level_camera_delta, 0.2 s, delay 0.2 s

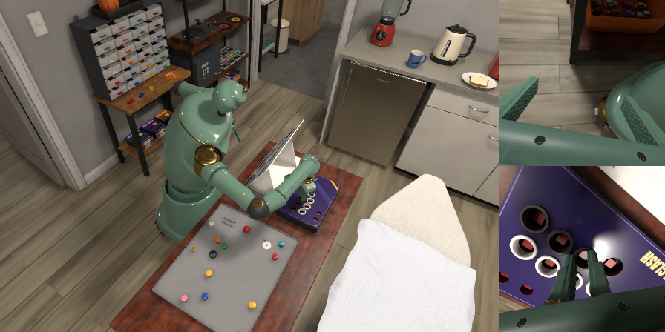R 278 1141 945, 0 100 0, -33 0 94, 16. L -69 1373 1570, 45 77 -45, -71 0 -70, 110. Base. Camera 1930, 2 71 71, 100 -3 0

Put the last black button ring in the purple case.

R450481443500486500509 L500500500 B500500500
